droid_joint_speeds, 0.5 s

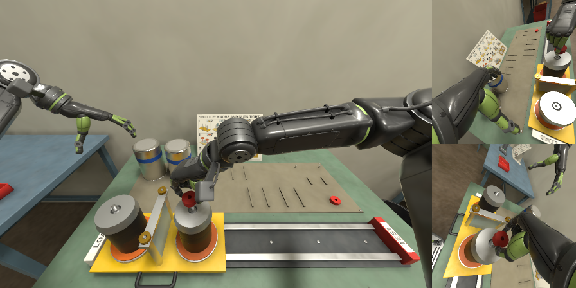R joints 116 23 -99 118 94 -46 29, 349 72 287, 1 1 -100, 34 94 1, 22, tips 15 21 124, 15 72 125, 7 45 63, -10 43 56, -22 42 51. L joints 85 59 -48 76 108 -99 -20, 480 333 370, -19 -15 -97, -64 77 1, 96, tips 15 24 116, 21 -118 116, 4 -119 118, -13 -119 114, -28 -116 94. Torso joints 401. Base. Head 0 34. Camera 111 2 622, 82 0 -57, 0 -100 0

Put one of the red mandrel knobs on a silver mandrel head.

[-0.06, 0.02, -0.04, 0.01, -0.05, 0.03, -0.03, 0.92, 0.000, 0.000, 0.000, 0.000, 0.000, 0.000, 0.000, 0.000, 0.000, 0.000, 0.000, 0.000, 0.000, 0.000, 0.000, 0.00, 0.00, 0.00, 0.00, 0.00, 0.00, 0.00, 0.00, 0.000, 0.000, 0.000, 0.000, 0.000, 0.000, 0.000, 0.000, 0.000, 0.000, 0.000, 0.000, 0.000, 0.000, 0.000, 0.000, 0.000, 0.000, 0.000, 0.00, 0.00]
